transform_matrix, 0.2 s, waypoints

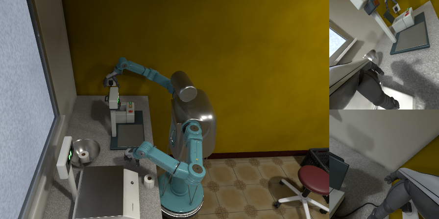R 583 -396 1109, -7 11 -99, 97 -24 -10, 96, tips 15 -12 123, 21 106 124, 4 106 125. L 441 328 1042, 1 0 -100, -74 67 0, 54, tips 15 0 125, 15 -94 126, 6 -43 74. Camera 459 1283 2178, -15 -78 -61, -99 12 9
right matrix: 0.246 0.966 -0.073 0.583 0.965 -0.237 0.113 -0.396 0.092 -0.098 -0.991 1.109; gripper: 0.096; thumb: 0.015 -0.012 0.123; index: 0.021 0.106 0.124; middle: 0.004 0.106 0.125
left matrix: -0.673 -0.740 0.008 0.441 -0.740 0.673 0.003 0.328 -0.008 -0.004 -1.000 1.042; gripper: 0.054; thumb: 0.015 0.000 0.125; index: 0.015 -0.094 0.126; middle: 0.006 -0.043 0.074

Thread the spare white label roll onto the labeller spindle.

right matrix: 0.246 0.966 -0.072 0.583 0.965 -0.238 0.112 -0.396 0.091 -0.097 -0.991 1.109
left matrix: -0.769 -0.639 -0.004 0.393 -0.639 0.769 0.001 0.358 0.002 0.003 -1.000 1.038; gripper: 0.053
